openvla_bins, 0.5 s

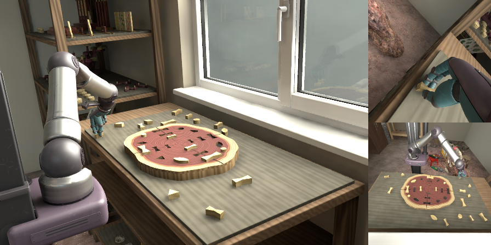R -391 50 1677, 6 95 32, -66 -20 72, 4, tips 15 38 124, 24 56 125, 6 57 125, -10 40 59, -21 40 54. Base. Camera 582, -6 -95 -31

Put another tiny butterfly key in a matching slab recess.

138 88 108 129 143 133 0 128 128 128 128 128 128 128 128 128 128 129 126 128 129 126 128 128 128
